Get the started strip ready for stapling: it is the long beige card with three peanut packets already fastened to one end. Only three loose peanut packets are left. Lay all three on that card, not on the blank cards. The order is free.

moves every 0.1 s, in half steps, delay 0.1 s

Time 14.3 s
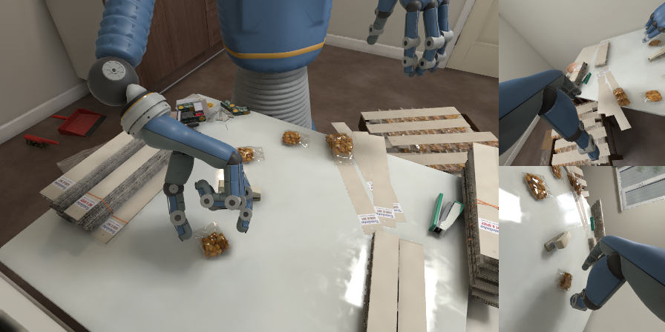C545 R484622338508577437599500513055t527519698i526630700m511570619r482565606e453520469 L594586444500600500475500597153t527517696i537333698m507332700r478331694e592442556

R498494510497500500500t500504500i500496500
R493494513t500505500i500495500
R490496519494500499500t500505500i500495500
R489494522t500504500i500495500
R491498520497500500500t500504500i500495500
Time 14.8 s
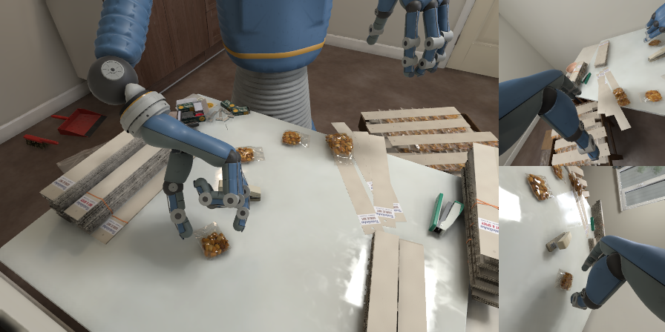C545 R483622340509576435599500513048t527524698i526625700m511570619r482565606e452517469 L594586444500600500475500597153t527517696i537333698m507332700r478331694e592442556

R493494516497500500500t500504500i500496500
R496496511t500502500
Rt500510499i501490499m500500497r500500497
Rt500504500i500497500m500500501r499500500
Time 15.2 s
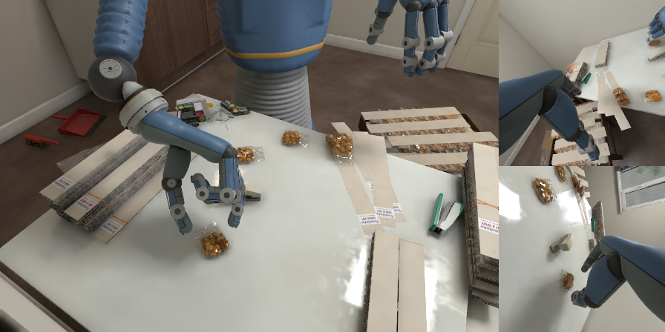C545 R482622342509574433599500513042t527528698i527621700m511570619r482565606e449513470 L594586444500600500475500597153t527517696i537333698m507332700r478331694e592442556

Rt500499500i500501500r500500501
Rt500496500
Rt499500500i500499500
R501504502t500502500
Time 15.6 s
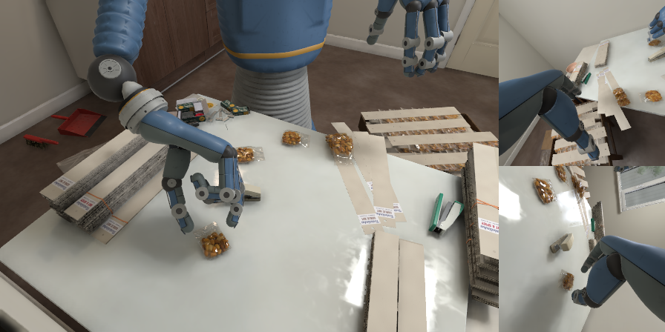C545 R482622342509574434599500513039t527530698i527619700m511570620r482565606e449513470 L594586444500600500475500597153t527517696i537333698m507332700r478331694e592442556

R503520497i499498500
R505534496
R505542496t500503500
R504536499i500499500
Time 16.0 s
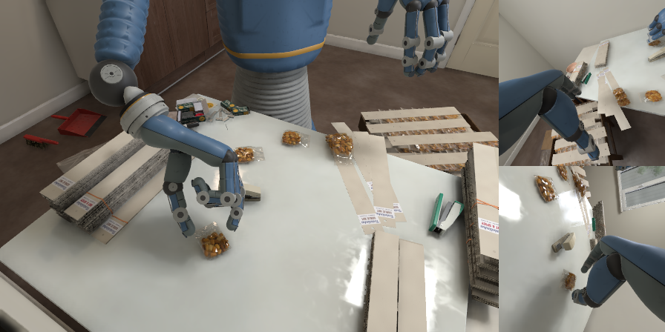C545 R482626341509575434599500513036t527532698i527618700m511570620r482565607e450517469 L594585444500600500475500597153t527517696i537333698m507332700r478331694e592442556

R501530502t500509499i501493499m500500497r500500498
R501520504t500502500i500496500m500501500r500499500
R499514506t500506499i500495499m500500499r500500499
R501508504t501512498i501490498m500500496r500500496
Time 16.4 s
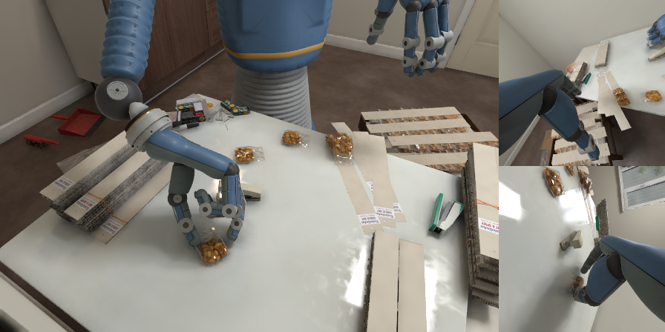C545 R482632340509575434599500513028t527538698i527614699m511570618r482565606e450523469 L594586444500600500475500597153t527517696i537333698m507332700r478331694e592442556

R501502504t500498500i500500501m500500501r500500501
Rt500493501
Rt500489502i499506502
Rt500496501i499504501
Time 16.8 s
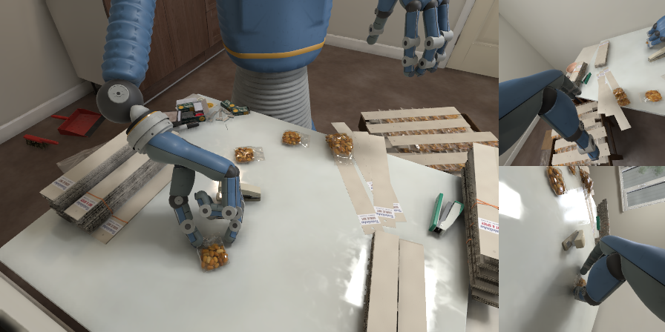C545 R482633340509574433599500513026t526539697i527611700m511570618r482564606e449524469 L594585444500600500475500597153t527517696i537333698m507332700r478331694e592442556

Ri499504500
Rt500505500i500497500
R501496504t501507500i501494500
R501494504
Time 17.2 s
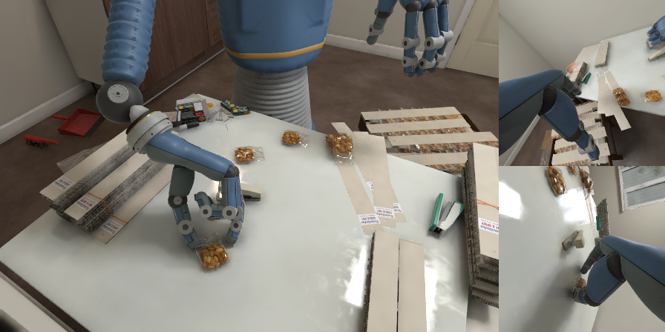C545 R482633340509574433599500513031t526536698i527614700m511570619r482564607e449524469 L594586444500600500475500597153t527517696i537333698m507332700r478331694e592442556

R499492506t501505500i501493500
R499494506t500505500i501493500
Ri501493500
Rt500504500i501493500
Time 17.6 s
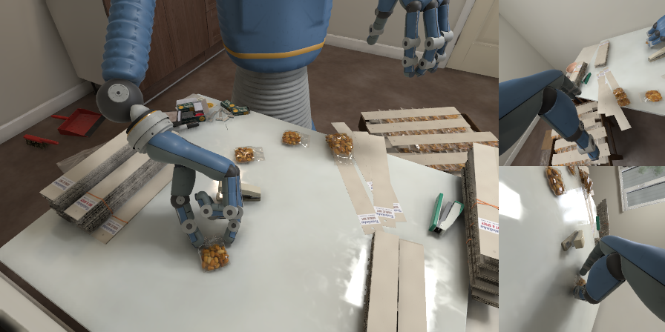C545 R483633341509574434599500513019t527543698i528607701m511570619r482564607e449523469 L594586444500600500475500597153t527517696i537333698m507332700r478331694e592442556

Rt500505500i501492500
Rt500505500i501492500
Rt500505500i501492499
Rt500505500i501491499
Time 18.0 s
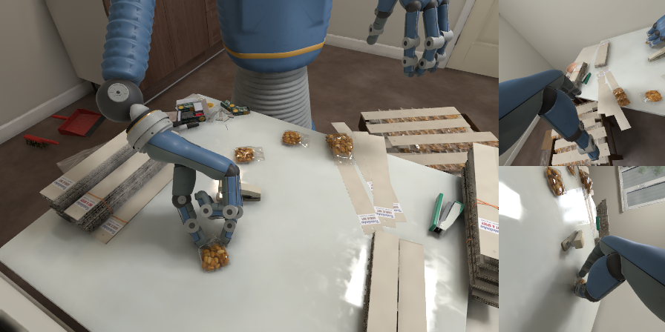C545 R483633341509574434599500513010t527549698i529599701m511570619r482564607e449523469 L594586444500600500475500597153t527517696i537333698m507332700r478331694e592442556

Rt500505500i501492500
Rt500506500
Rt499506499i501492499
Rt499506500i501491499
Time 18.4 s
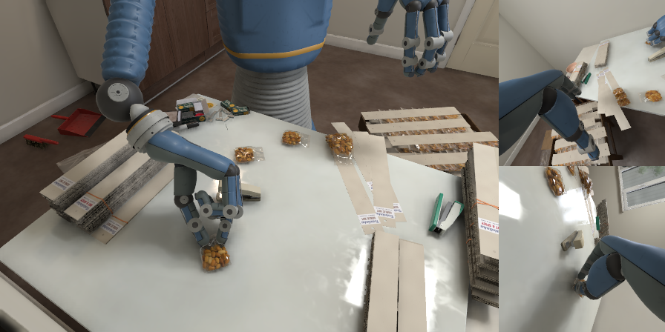C545 R483633341509574434599500513000t527555698i529591701m511570619r482564607e449523469 L594586444500600500475500597153t527517696i537333698m507332700r478331694e592442556

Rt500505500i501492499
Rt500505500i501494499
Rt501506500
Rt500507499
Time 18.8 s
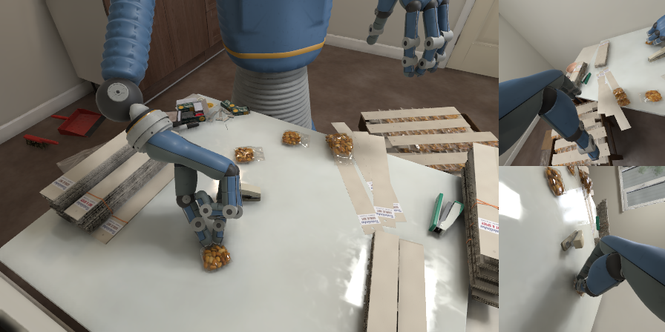C545 R483633341509574434599500513000t526560699i531583700m511570619r482564607e449523469 L594586444500600500475500597153t527517696i537333698m507332700r478331694e592442556

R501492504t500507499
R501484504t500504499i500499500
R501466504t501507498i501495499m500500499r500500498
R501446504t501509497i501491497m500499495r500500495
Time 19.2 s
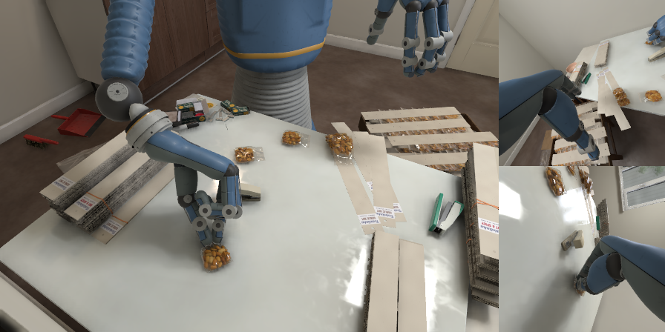C545 R482632341509574434599500513000t526563699i531584700m511570619r482564607e449523469 L594586444500600500475500597153t527517696i537333698m507332700r478331694e592442556

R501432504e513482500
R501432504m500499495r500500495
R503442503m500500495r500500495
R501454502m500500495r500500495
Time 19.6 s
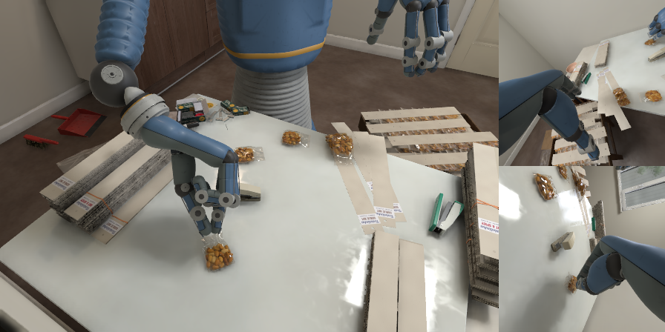C545 R482623341509574433599500513000t525563698i531583700m511569614r482564601e450515470 L594585444500600500475500597153t527517696i537333698m507332700r478331694e592442556

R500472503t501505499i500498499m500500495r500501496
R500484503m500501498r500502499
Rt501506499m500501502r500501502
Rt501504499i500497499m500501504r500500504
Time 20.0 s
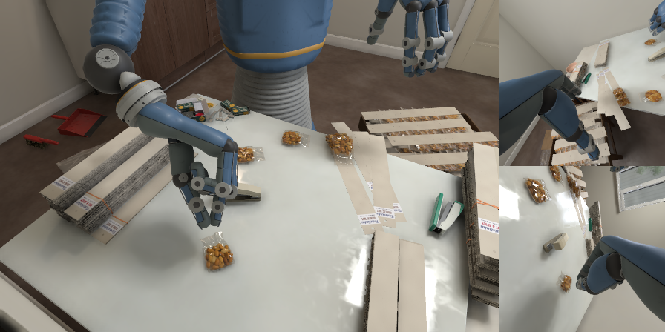C545 R482617340509574434599500513000t525564699i530585701m511569608r482566596e450511471 L594586444500600500475500597153t527517696i537333698m507332700r478331694e592442556

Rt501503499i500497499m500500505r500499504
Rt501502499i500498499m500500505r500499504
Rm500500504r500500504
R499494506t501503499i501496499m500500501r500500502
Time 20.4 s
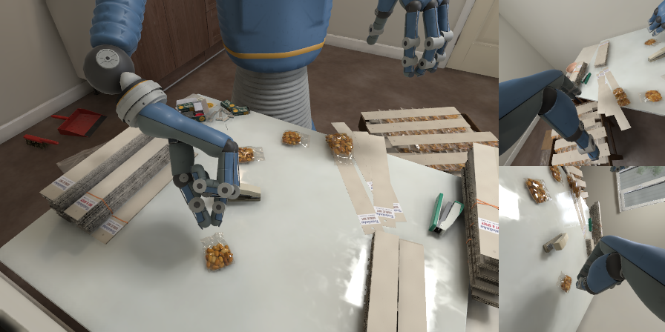C545 R483617341509574434599500513000t525564698i530586701m511570614r482565601e450511471 L594586444500600500475500597153t527517696i537333698m507332700r478331694e592442556

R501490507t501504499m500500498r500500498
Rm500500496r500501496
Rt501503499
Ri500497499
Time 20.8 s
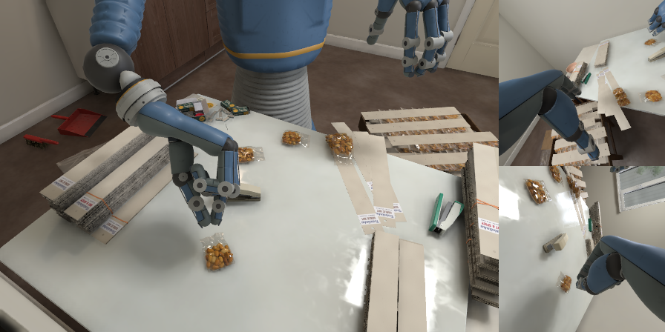C545 R483617341509574434599500513000t525564698i531586701m511570613r482565601e450510471 L594586444500600500475500597153t527517696i537333698m507332700r478331694e592442556

hold
Ri501497499
Rm500500499
R503494503t501501499i500499500m500500499
R504494499500502500500t500488500i498512501m500500503r500499503
R508494491500506500500t501473500i497525500m500500507r500499506
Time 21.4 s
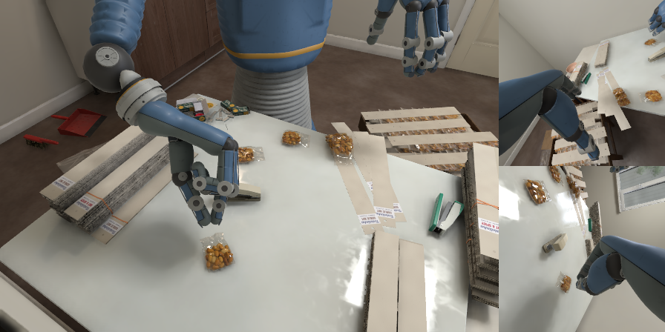C545 R483617341509574434599500513000t526563698i531586701m511570611r482566599e450510471 L594586444500600500475500597153t527517696i537333698m507332700r478331694e592442556

R512496483503510500500t500469500i496531500m500500508r500499507
R514496476503512500500t500479500i497522499m500500504
R515498475503512500500m500500502
R517502473501512502500
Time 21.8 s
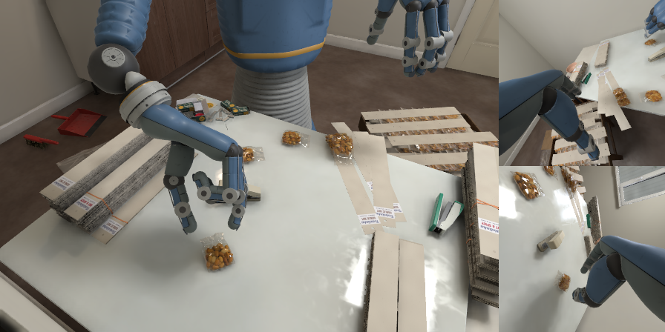C545 R484617337505576435600500508036t526532698i527617701m511570619r482565607e452513470 L594586444500600500475500597153t527517696i537333698m507332700r478331694e592442556

R515516475500512500500
R514524479500512500500t501501500
R510526487
R506516495t500501500
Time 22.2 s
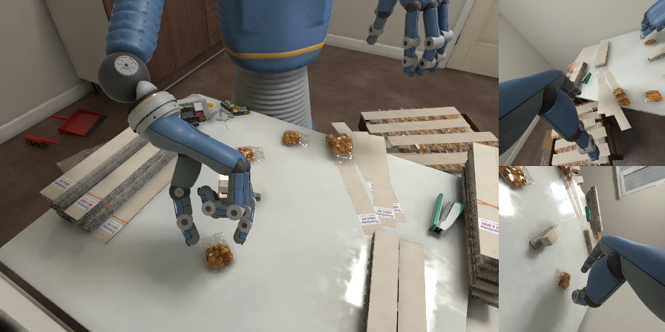C545 R486621332500577436600500501037t526531698i527619700m511570620r482565607e456520469 L594586444500600500475500597153t527517696i537333698m507332700r478331694e591442556

R503506503497502500500
hold
hold
hold
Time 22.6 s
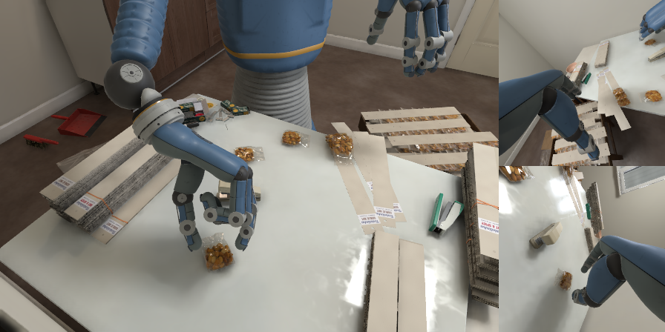C545 R487623331500577436600500499037t526532698i527619700m511570620r482565607e457522468 L594585444500600500475500597153t527517696i537333698m507332700r478331694e592442556

hold
R501512504
R500528503
R500540503
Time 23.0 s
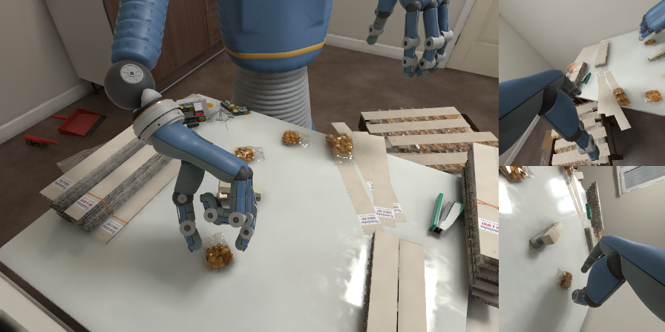C545 R487624331500577436600500499037t526532698i527619700m511570620r482565607e457523468 L594586444500600500475500597153t527517696i537333698m507332700r478331694e592442556

R498542504t500504500i500496500
R499532506t501506499i501495499m500500499r500500499
R501526507t500503500i500497500m499500500r499500500
R502516506
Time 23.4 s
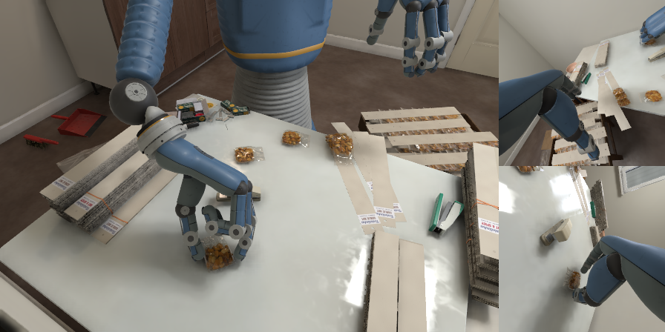C545 R486632331500577436600500499031t527536698i527615700m511570619r482565606e457530468 L594586444500600500475500597153t527517696i537333698m507332700r478331694e592442556

R501512507m500500501
Ri500499500r501500500
Ri500499500
R501502507501500502500t501500500i500498499
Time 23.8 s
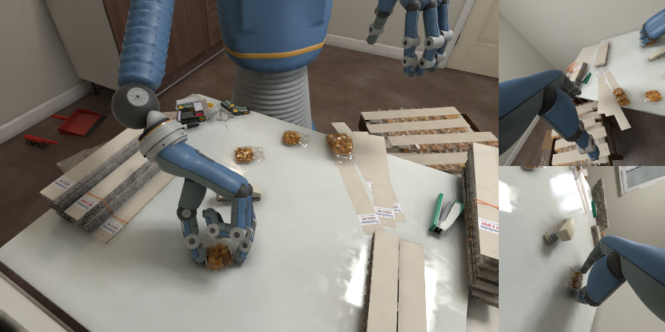C545 R487633331500576435600500499031t525536698i527615700m511569620r482565607e456533467 L594585444500600500475500597153t527517696i537333698m507332700r478331694e592442556

hold
Rt502500500i500497499
hold
Rt501503500i500498500m500500499
Rt501507499i500495499m500500496r500500497
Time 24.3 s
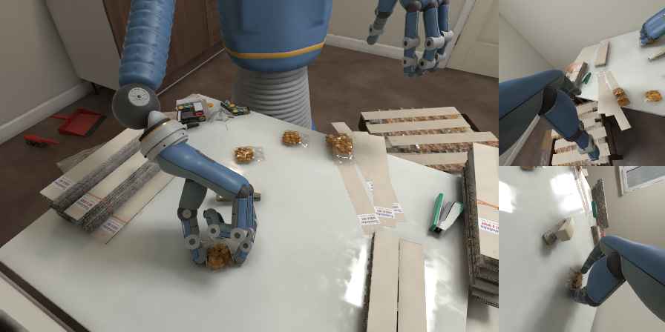C545 R487633330500577436600500500031t525535698i527614699m511570620r482565607e457534467 L594586444500600500475500597153t527517696i537333698m507332700r478331694e592442556

R498498510t502509499i501493499m500499495r500500495
R498494510t502506499i501495499m500499495
Ri500496500m500500495r500500495
Rt501503500i500497500m500500495r500500495
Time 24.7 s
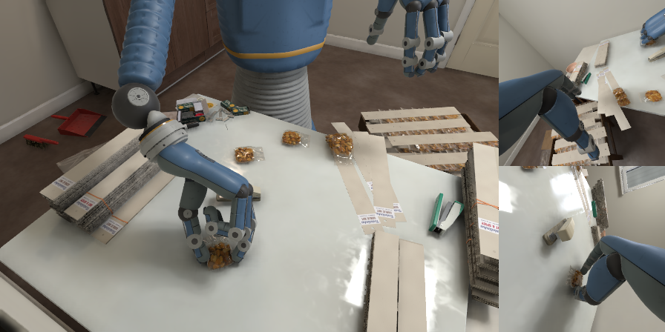C545 R487633331500577436600500500022t526542697i528610699m511569614r482565602e457533467 L594586444500600500475500597153t527517696i537333698m507332700r478331694e592442556

Rm500500495r500500495
Rt500503500i500497500m500500495r500501496
Rt500503500i500496500m500500495r499501496
Rt500503500m500500495r499501496
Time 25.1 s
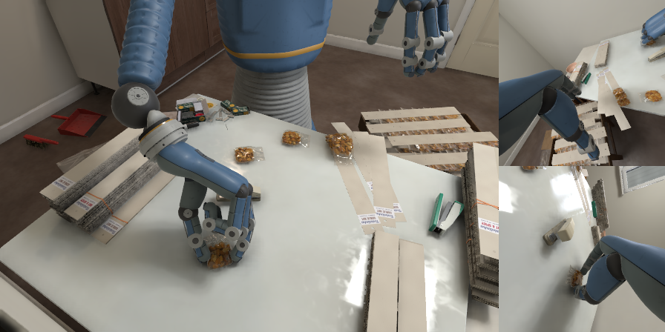C545 R487633331500577436600500500019t527544697i528608699m511569607r482566595e457532467 L594586444500600500475500597153t527517696i537333698m507332700r478331694e592442556

Rt500503499i500496499m500501496r500501496
Rt500504499i500496499r500502497
Rm500502498r500502498
Rt500502500i500497500
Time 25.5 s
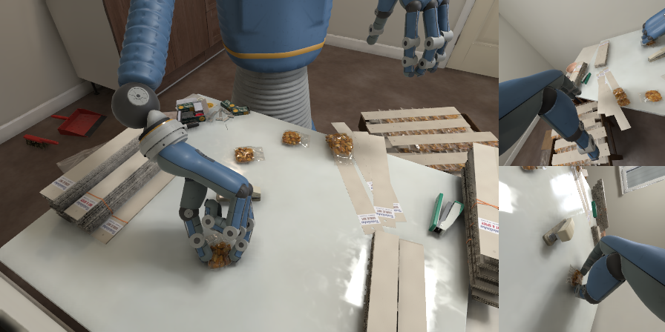C545 R487633331500577436600500500015t527548697i528605699m511570603r481568591e457532467 L594586444500600500475500597153t527517696i537333698m507332700r478331694e592442556

hold
Ri500497500r500501500
Rt500502500i500496500
Rt500503500
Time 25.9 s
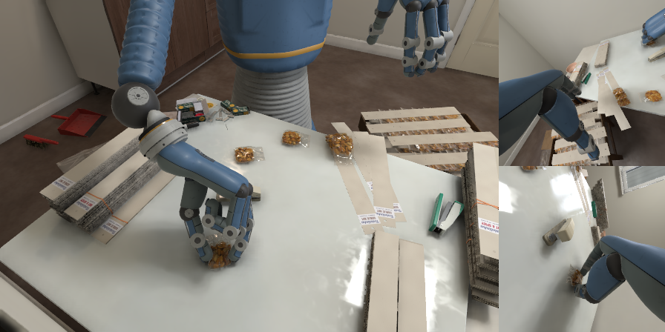C545 R487633331500577436600500500014t527548697i528604699m511572601r481569590e457532467 L594586444500600500475500597153t527517696i537333698m507332700r478331694e592442556

hold
R499496506t500504500i501495499
hold
R499494506
R501488507t500503499i500496499
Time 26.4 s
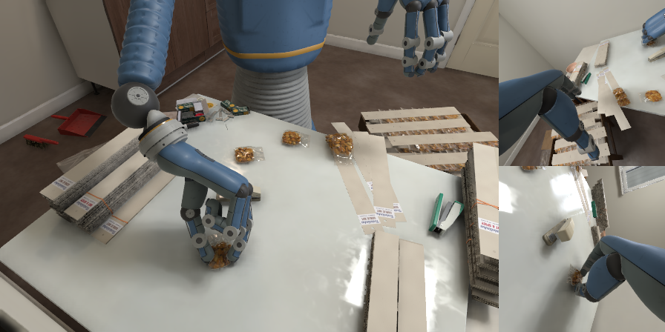C545 R487633331500577436600500500010t527551697i529602699m511572601r481569590e457533467 L594586444500600500475500597153t527517696i537333698m507332700r478331694e592442556

R501478507
R501460507t500502500i500498500
R499444506t500500501m500500502r500499502e510494500
R499432506i500499500
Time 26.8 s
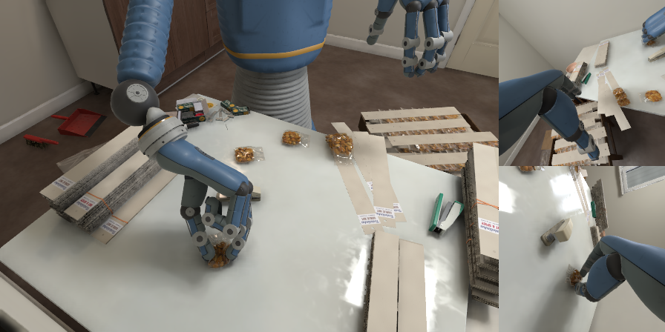C545 R487631331500577436600500500006t527553697i529599699m511572601r481569590e457530468 L594586444500600500475500597153t527517696i537333698m507332700r478331694e592442556

R501432504t500502500i500497500m500500501r500499501
R501442504t500504499i500496499r500500499
R499458506t500503501i500499501m499499517r500496515
R499476506i500499501
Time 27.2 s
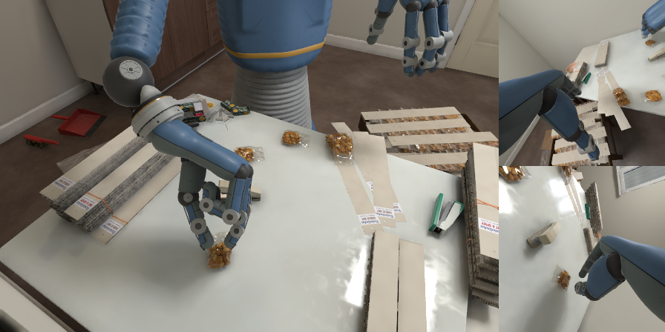C545 R487620331500577436600500500004t527555697i529597699m511571603r481568592e458521468 L594586444500600500475500597153t527517696i537333698m507332700r478331694e592441556

Rt499502501i500499501
Rt499505500i500496500
R501494507t500506500i501495500
Rt500505500i500495500
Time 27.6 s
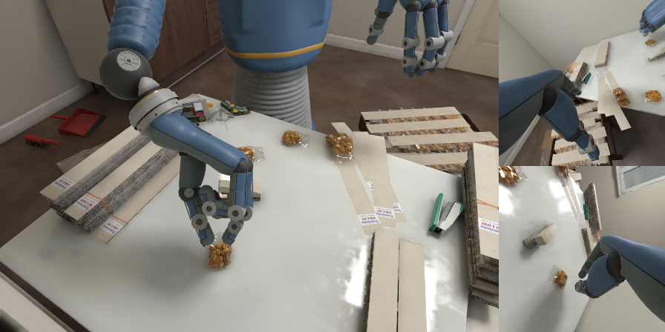C545 R487618331499577436600500500000t526558698i529595700m510570620r481564607e458520468 L594586444500600500475500597153t527517696i537333698m507332700r478331694e591441556

Rt500505500i500495500
Rt500501500i500498500
R501498504t500488500i499509500
R501504504500502500500t500478500i498518500
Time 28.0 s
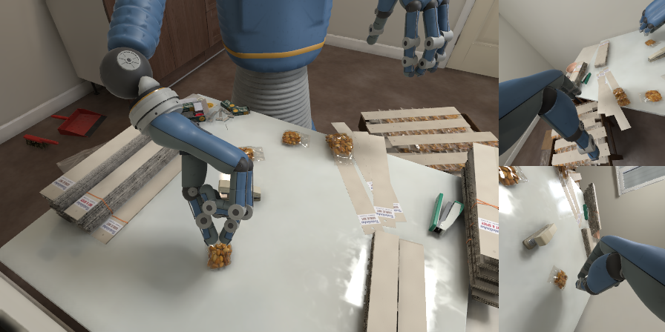C545 R487617331500577436600500499000t526564698i530590700m510570620r481564607e458519469 L594585444500600500475500597153t527517696i537333698m507332700r478331694e591441556

R502508506503504500500t500473500i497522500
R501510507504506499500t500480500i498519500
R502510509506506501500
R502512509506506501500
